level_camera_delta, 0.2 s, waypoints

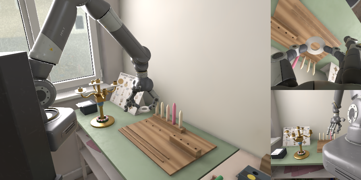R 28 416 907, 3 100 0, -95 3 31, 48, tips 0 -38 164, 30 95 176, 0 34 165, -30 95 176. Base. Camera 1405, -2 33 95, 100 5 0

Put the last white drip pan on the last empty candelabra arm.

R465473525501489501485t500523488i500500500m500467483r500500500 B500500500
